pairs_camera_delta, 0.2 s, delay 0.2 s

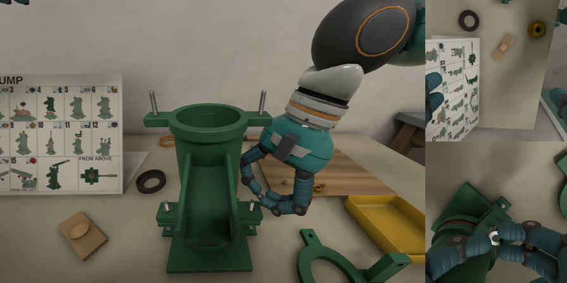R 83 97 262, -24 84 48, 70 49 -51, 5, tips 0 -13 129, 12 9 131, -12 9 131. L -256 -158 133, -1 86 51, 2 51 -86, 114, tips 0 67 146, 12 -65 147, -12 -65 147. Base. Head 0 30. Camera 310, 0 -87 -50

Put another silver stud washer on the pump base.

R: position x=-16 y=+8 z=+1 grip=-5 thumb thumb_x=+0 thumb_y=+3 thumb_z=-2 index index_x=+0 index_y=-3 index_z=-1 middle middle_x=+0 middle_y=-2 middle_z=-2 | L: position x=+0 y=+0 z=+0 thumb thumb_x=+0 thumb_y=+0 thumb_z=+0 index index_x=+0 index_y=+0 index_z=+0 middle middle_x=+0 middle_y=-1 middle_z=+0 | base forward=+0 left=+0 turn_left=+0.0
